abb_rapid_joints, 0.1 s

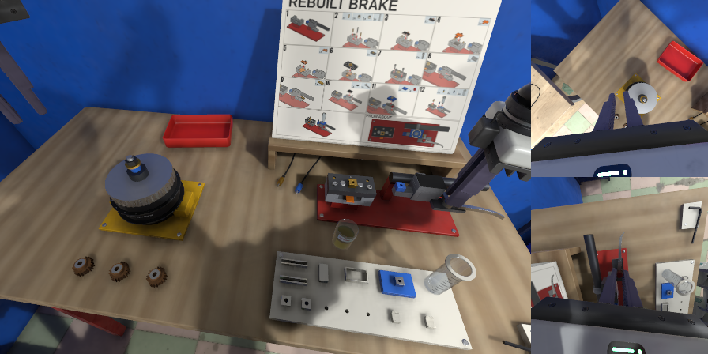R joints 109 67 -110 102 -83 86 -33, 443 -366 101, 0 0 -100, -92 39 0, 14. L joints 123 58 -95 103 -83 108 -92, 456 342 286, 19 18 -97, 71 -71 1, 20. Torso joints 334. Base. Head 0 48. Camera 149 0 481, 67 0 -74, 0 -100 0
T_ROB_R: MoveAbsJ [109.4,66.7,-110.3,102.4,-83.1,85.9,-33.1], vmax, fine, tool0;
T_ROB_R: g_MoveTo 13.8;
T_ROB_L: MoveAbsJ [122.7,57.9,-94.9,102.8,-83.3,107.8,-92.0], vmax, fine, tool0;
T_ROB_L: g_MoveTo 19.7;
Set_torso [334.1];
Set_base [0.0,0.0,0.0];
Set_head [0.0,47.9];

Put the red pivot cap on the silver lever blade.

T_ROB_R: MoveAbsJ [109.0,66.8,-110.4,102.5,-83.3,85.5,-33.1], vmax, fine, tool0;
T_ROB_R: g_MoveTo 0.3;
Set_head [-0.1,47.9];
